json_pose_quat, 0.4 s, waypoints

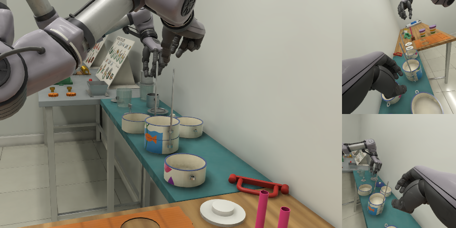R 400 -161 326, 3 53 -85, 74 56 37, 25, tips 15 27 124, 22 67 125, 5 67 125, -11 40 66, -27 37 59. L 477 222 213, -19 -23 -95, -31 94 -16, 25, tips 15 -27 125, 22 -67 126, 5 -67 125, -11 -40 66, -27 -37 60. Base. Camera 99 -908 414, 37 89 -28, 93 -37 5
{"right": {"position": [0.400, -0.161, 0.326], "rotation": [0.099, -0.392, -0.878, -0.257], "gripper": 0.025, "thumb": [0.015, 0.027, 0.124], "index": [0.022, 0.067, 0.125], "middle": [0.005, 0.067, 0.125], "ring": [-0.011, 0.040, 0.066], "little": [-0.027, 0.037, 0.059]}, "left": {"position": [0.477, 0.222, 0.213], "rotation": [0.112, 0.147, -0.978, 0.101], "gripper": 0.025, "thumb": [0.015, -0.027, 0.125], "index": [0.022, -0.067, 0.126], "middle": [0.005, -0.067, 0.125], "ring": [-0.011, -0.040, 0.066], "little": [-0.027, -0.037, 0.060]}, "base": [0.000, 0.000, 0.000]}

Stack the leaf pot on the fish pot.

{"right": {"index": [0.023, 0.067, 0.125], "ring": [-0.012, 0.040, 0.066], "little": [-0.028, 0.037, 0.059]}, "left": {"position": [0.485, 0.260, 0.121], "rotation": [0.112, -0.061, -0.991, -0.041], "index": [0.022, -0.066, 0.126], "middle": [0.005, -0.066, 0.125], "ring": [-0.011, -0.040, 0.067], "little": [-0.027, -0.038, 0.060]}}
